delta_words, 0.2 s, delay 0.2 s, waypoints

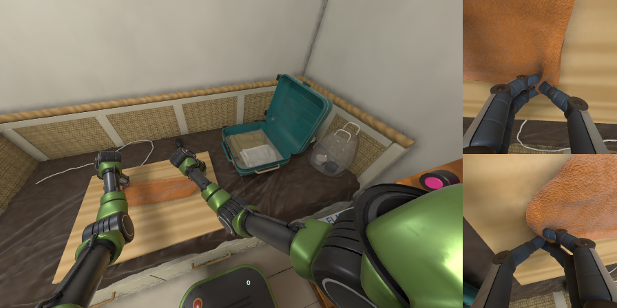R -193 739 522, -17 97 18, -97 -12 -22, 0, tips 0 -1 142, 12 12 144, -12 6 148. L -592 733 469, 5 99 13, -99 7 -16, 0, tips 0 5 145, 12 -8 146, -12 -6 148. Base. Head -18 46. Camera 793, 0 72 69, 100 0 0

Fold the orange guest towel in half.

R right 5 up 63 tipaway 6 ccw 5 tipleft 7t500521486i500484493m500473484 L right 14 up 60 near 5 tipaway 6 cw 3 tipright 5 open 1t500473482i500523488m500527485 B500500500 E502500
